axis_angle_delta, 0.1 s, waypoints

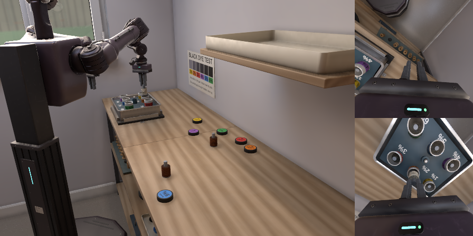R 610 -139 177, 0 0 -100, 6 100 0, 12. L 585 220 148, 0 0 -100, 24 97 0, 15. Base. Camera -958 -1041 587, 86 38 -33, 39 -92 -6

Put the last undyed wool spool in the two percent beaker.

right position: 0.0 -0.2 -1.4; rotation: -0.62 0.78 -0.11 0.6; gripper: 0.0
left position: 0.0 0.0 0.0; rotation: 0.34 0.94 0.02 0.4
base: 0.0 0.0 0.0
